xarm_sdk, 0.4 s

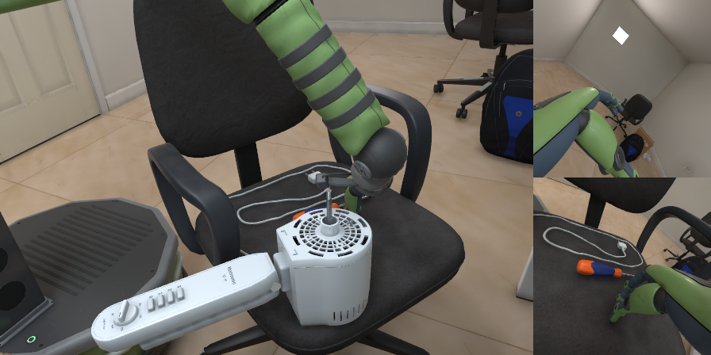R 197 -763 450, -3 -2 -100, 88 47 -4, 24, tips 23 34 147, 23 52 144, 6 95 143. L 533 -87 1014, 38 -88 -27, -92 -36 -12, 118, tips 15 27 141, 23 -110 144, 6 -110 144. Camera -432 -980 987, 72 47 -52, 50 -86 -10
right.set_servo_cartesian([196.8, -762.9, 450.4, -178.0, 0.1, 117.8])
right.set_gripper_position(173)
right.move_thumb(22.9, 34.1, 146.8)
right.move_index(22.7, 51.5, 143.7)
right.move_middle(6.0, 94.8, 143.4)
left.set_servo_cartesian([532.8, -86.6, 1014.1, -156.7, -72.8, -90.9])
left.set_gripper_position(850)
left.move_thumb(15.1, 27.5, 140.9)
left.move_index(23.2, -110.2, 143.8)
left.move_middle(6.1, -110.3, 143.7)

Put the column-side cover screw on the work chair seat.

right.set_servo_cartesian([196.7, -763.5, 448.2, -177.9, 0.2, 117.8])
right.set_gripper_position(158)
right.move_thumb(22.9, 35.1, 146.7)
right.move_index(22.4, 50.1, 143.1)
right.move_middle(5.9, 94.5, 143.7)
left.set_servo_cartesian([532.8, -86.8, 1014.0, -156.8, -72.9, -90.9])
